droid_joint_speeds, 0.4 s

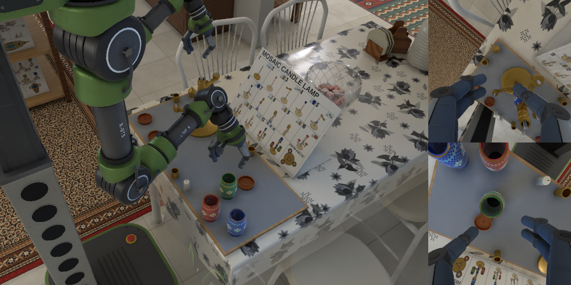R joints -21 -7 107 -38 -89 -106, 435 -161 917, 0 0 -100, -56 83 1, 67, tips 0 -42 146, 12 42 147, -12 42 147. L joints 10 17 99 31 -99 124, 572 262 1035, -6 9 -99, 56 -82 -11, 41, tips 0 30 146, 12 -29 147, -12 -29 147. Torso joints 757. Base. Camera -96 -844 1892, 39 57 -72, 84 -54 3

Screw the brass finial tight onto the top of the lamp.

[0.00, 0.00, 0.00, 0.00, 0.00, 0.00, 0.47, 0.000, 0.000, 0.000, 0.000, 0.000, 0.000, 0.000, 0.000, 0.000, 0.07, 0.04, -0.67, -0.14, 0.51, -0.24, 0.67, 0.000, 0.000, 0.000, 0.000, 0.000, 0.000, 0.000, 0.000, 0.000, 0.000, 0.000, 0.000, 0.000]
